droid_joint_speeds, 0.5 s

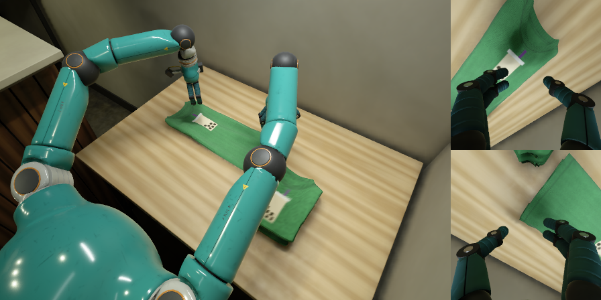R joints 138 31 -87 28 101 -99 -103, 696 -104 914, 5 -4 -100, -65 76 -6, 57, tips 0 -38 145, 12 36 146, -12 37 147. L joints 145 61 -102 68 -69 86 78, 655 217 923, 12 1 -99, 73 68 9, 57, tips 0 38 145, 12 -36 147, -12 -36 146. Torso joints 295. Base. Camera 92 -351 1578, 49 39 -78, 60 -80 -2

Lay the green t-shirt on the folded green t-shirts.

[0.01, 0.06, 0.02, 0.06, 0.06, -0.11, 0.67, 0.54, 0.000, 0.000, 0.000, 0.000, 0.000, 0.000, 0.000, 0.000, 0.000, 0.15, 0.02, -0.07, 0.34, 0.09, -0.05, 0.84, 0.54, 0.000, 0.000, 0.000, 0.000, 0.000, 0.000, 0.000, 0.000, 0.000, 0.004, 0.000, 0.000, 0.000]
